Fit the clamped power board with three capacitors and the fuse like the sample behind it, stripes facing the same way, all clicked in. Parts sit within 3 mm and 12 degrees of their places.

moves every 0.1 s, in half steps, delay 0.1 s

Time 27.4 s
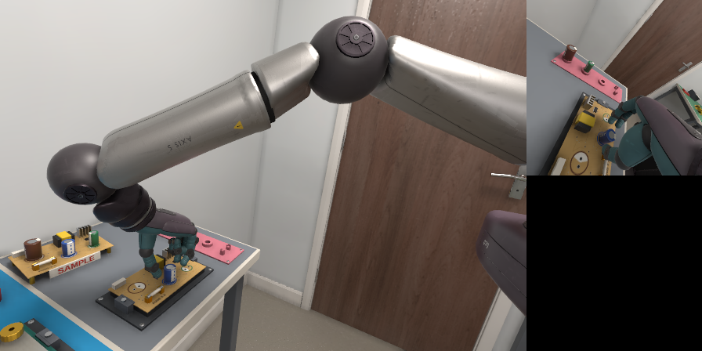C515 R464578358508600505558491581042t515518624i524575625m506576625r490541559l478541553e524486339

R472458601498462499500l500501503
R465476621498444499500r500500502l500500502
R465490631498432499500r500500502
R463496634500426497500r500500502
R461496636500424500500r500500502l501500501
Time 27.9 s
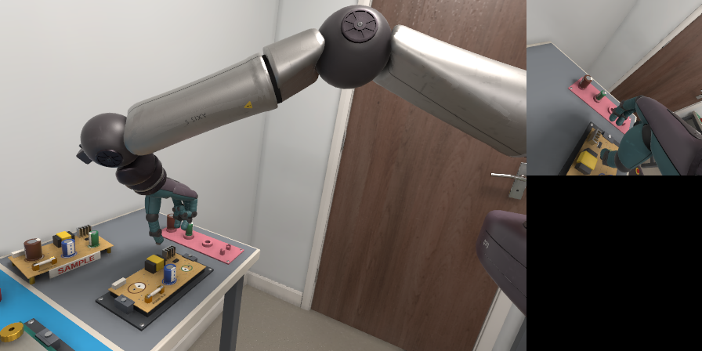C515 R459571374507600506538492592048t514515624i524578625m506578625r490540562l478540557e527481347

R461498636500424500500r500500502l501500501e528490563
R463502630500434500500r500500502
R466506619500448500500l500499501
R475518591500466500500
R485528561
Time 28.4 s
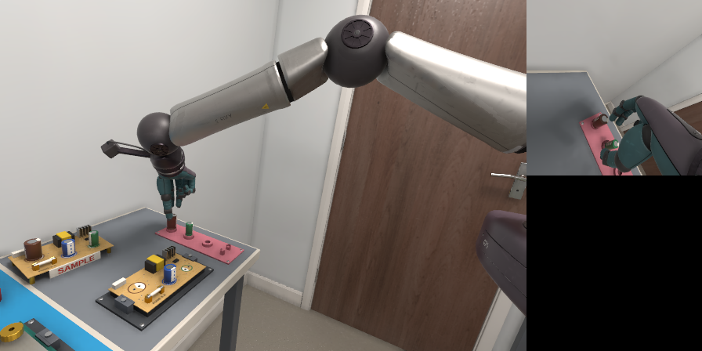C515 R450571404505600508486493599048t514515624i524578625m506578625r490540566l479540559e532481359

R492524531
hold
hold
hold
hold
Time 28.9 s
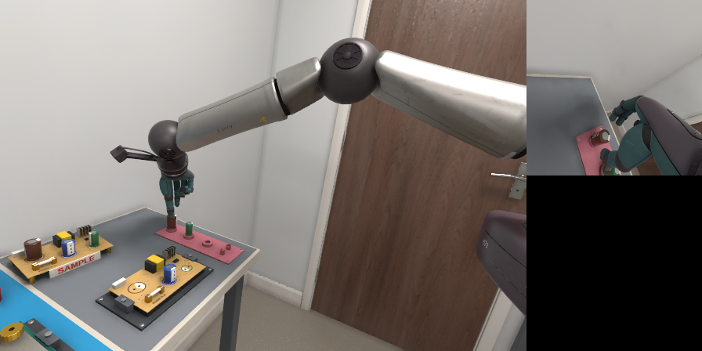C515 R448574412505600509478493597048t514515624i524578625m506578625r490540566l478539560e532486363

R503518500t501512500i500488500m500489500
R501536498
R501540498t500511500i500488500m500489500
R501528498t500510500m500490500
R503514500i500495500m500496500
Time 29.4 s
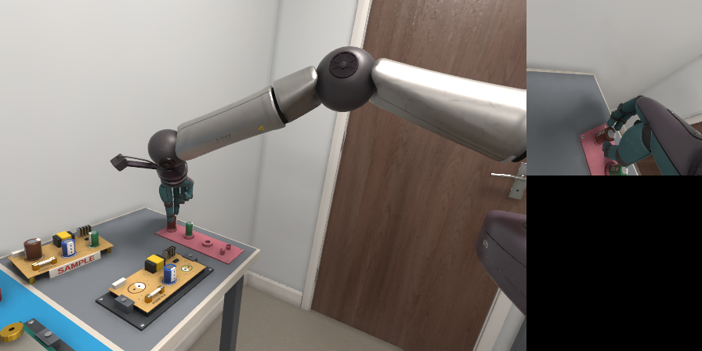C515 R448580411505600509478493597024t515527624i524565625m506567625r490540566l478539560e532489363

Rt500499500i500496500m500496500
Rt501505498i499496499m500498499
Rt502518493i498490496m500491496r500500498l501501498
R503498500t503531487i497486494m500487493r500500497
R503490500t504533486i498484494m499486493l501500497
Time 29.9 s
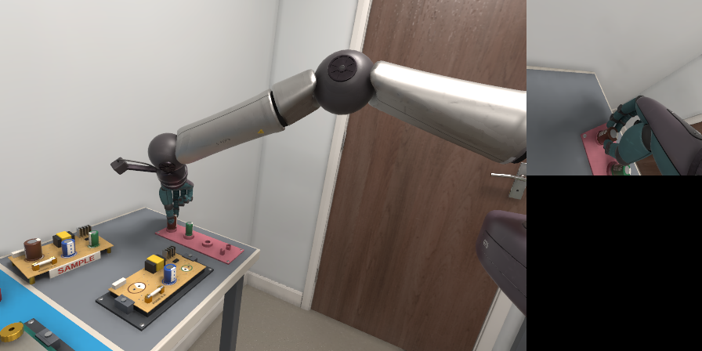C515 R448581411504600509478492597017t515530624i524562625m506562625r490540565l479539559e531491363

R502474501m499485493r500500497l501500498
R502456497r500500497l500500498
R504438481502494501500i497484494l500500498
R507428458500488500500t503530487r500500497l500500498
R508442422500472500500
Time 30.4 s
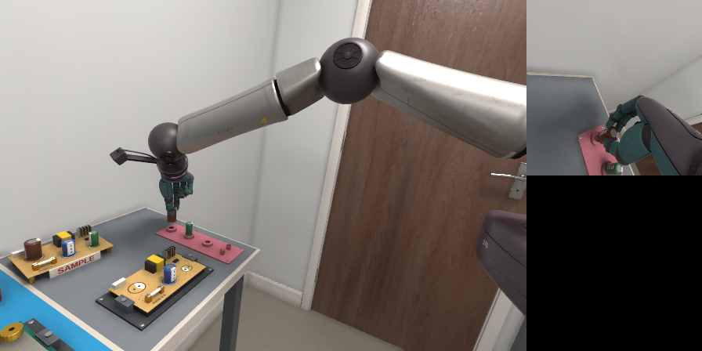C515 R448574410504599509477492597015t516532623i525562625m505562624r490540561l479540555e532486363

R512462387500458500500t503529488m500486494r500501497l500501498
R515484362500446500500e523408465
R517492353500440500500t503528489i497486495r500501498l500501498e523416460
R518498352500436500500t502527489r500501498l500501498
R518498352498434499500m500487494
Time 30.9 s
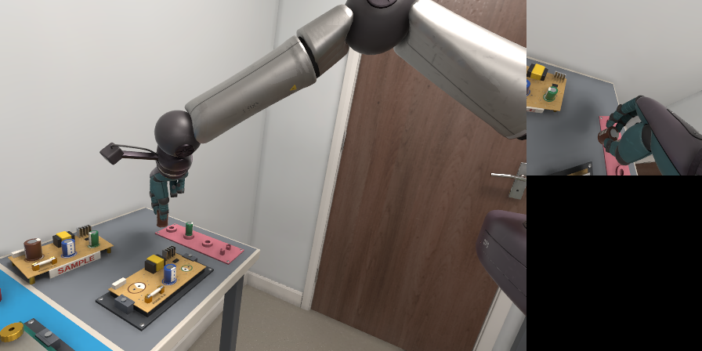C515 R449568386501599511447491584016t516531623i525562625m505562625r490541557l478541552e537467358

R518500352498436499500t502526489r500501499
R519500354498442499500t502526490r499502499
R516508368499456502500
R514516391499470502500
R511528428
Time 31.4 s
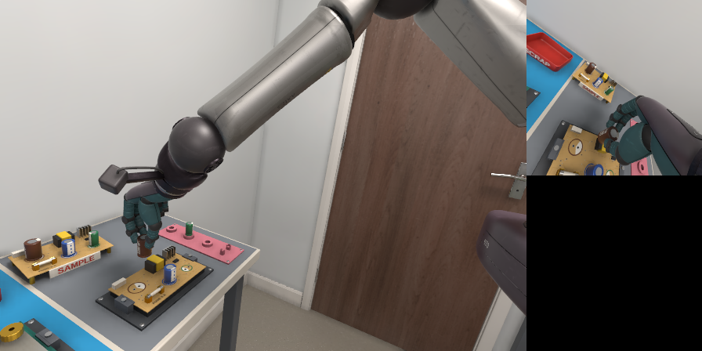C515 R452569357497599510418492557016t515531623i524562625m505562624r490543556l478542551e540457350

R505534464498492499500
R504528488
hold
hold
hold
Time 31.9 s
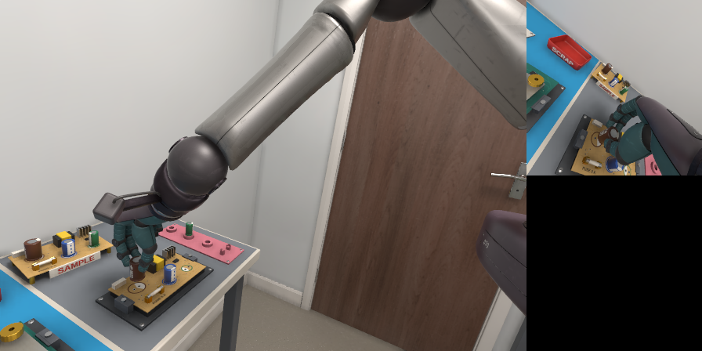C515 R453574350497600509416492553016t515531624i524561625m505562624r490543556l478542551e538459347

hold
hold
hold
R502498504
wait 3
R502498501
hold
hold
R500508500
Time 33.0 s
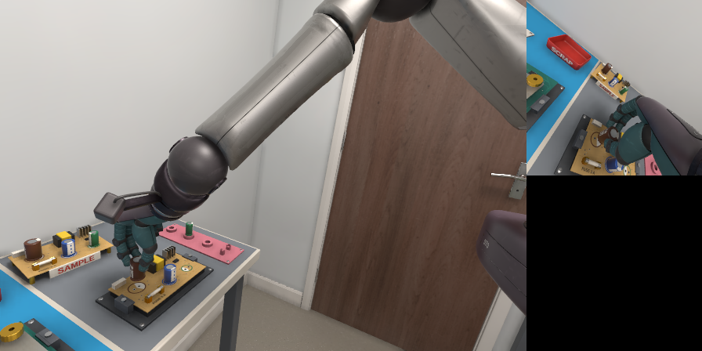C515 R453574351497600509416492553016t515531624i524561625m505562624r490543556l478542551e538459347

R500516500
R500520500
R500518500
R502514501
R503510500
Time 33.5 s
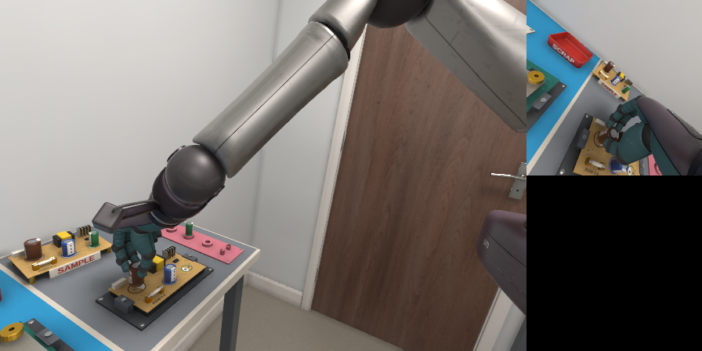C515 R452577351497600509416492553016t515531624i524561625m505562624r490543556l478542551e536461347

R502506501
hold
hold
hold
R504504501499500502500
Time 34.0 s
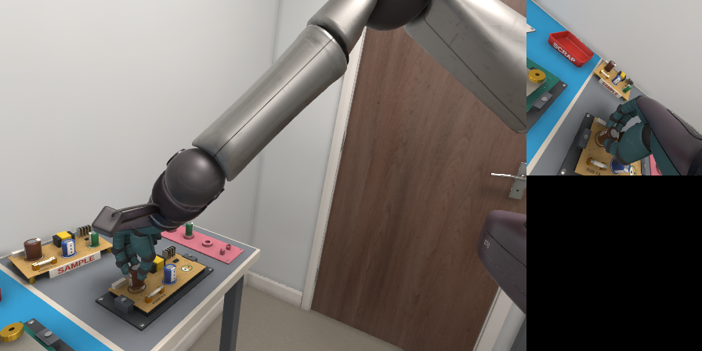C515 R452578350497600509416492553016t515531623i524561625m505562624r490543556l478542551e536462347

R504508501499500504500
R504514501
R506522502
R506530502
R506536502t503527489i497485494
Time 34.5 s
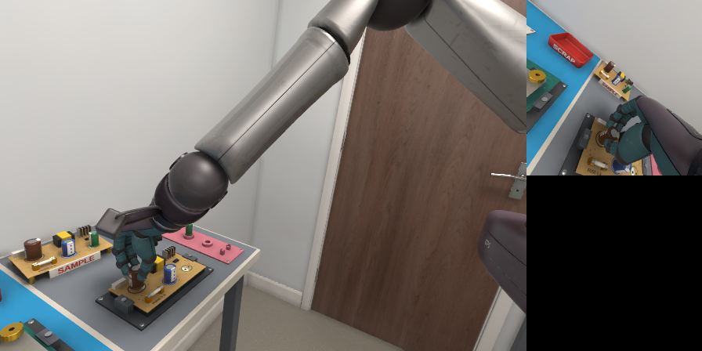C515 R452578350495599509416491553016t515531623i524561625m505562624r490543556l478542551e536462347

R506534502t504528488i497486495m500486494
Rt504530487i497485494
R506516502m500485494
R503506502t504531487
R503500502
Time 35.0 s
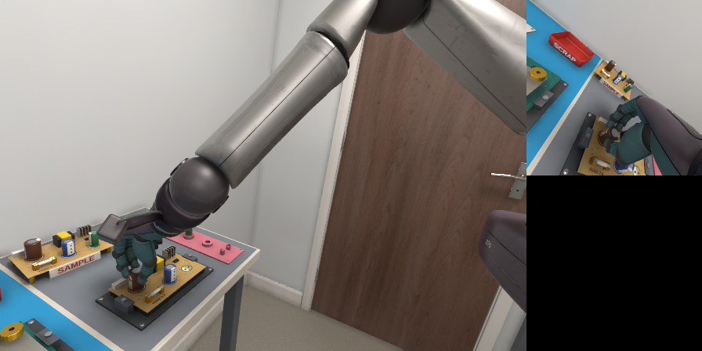C515 R453580350494599509416490553015t515532623i524561625m505562624r490543556l478542551e535463346

R503496502
R503496502
hold
hold
Rt504529488
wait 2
